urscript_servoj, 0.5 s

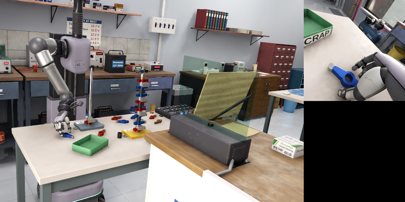R joints 104 34 22 109 29 57 0, 490 -224 20, 32 19 -93, 51 -86 0, 31, tips 13 8 104, 13 68 105, 6 36 62, -8 34 55. Torso joints 810. Base. Camera 1786 -694 586, -76 59 -26, 59 80 10
servoj([1.8202, 0.5869, 0.3760, 1.9088, 0.5135, 0.9893, -0.0029])
rq_move(156)
set_thumb([0.013, 0.008, 0.104])
set_index([0.013, 0.068, 0.105])
set_middle([0.006, 0.036, 0.062])
set_ring([-0.008, 0.034, 0.055])
set_torso([0.810])
set_base([0.000, 0.000, 0.0000])

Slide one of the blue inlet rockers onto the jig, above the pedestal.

servoj([1.8023, 0.5814, 0.3792, 1.8958, 0.5057, 0.9887, 0.0059])
rq_move(165)
set_thumb([0.012, 0.011, 0.104])
set_middle([0.006, 0.037, 0.061])
set_ring([-0.008, 0.033, 0.056])
set_base([0.000, 0.000, -0.0001])
